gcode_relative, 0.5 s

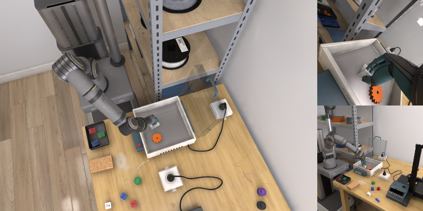R 382 216 813, -1 -1 -100, -28 96 0, 16, tips 13 25 105, 18 53 105, 4 53 105. Camera 735 154 1821, -40 12 -91, 32 95 -1

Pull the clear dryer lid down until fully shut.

G91 G1 X3.5 Y41.5 Z85.2 A6.1 B1.5 C-2.9 S21.3
M100 (thumb) -0.2 -2.4 0.0
M100 (index) 0.0 1.9 0.0
M100 (middle) 0.0 2.1 0.0
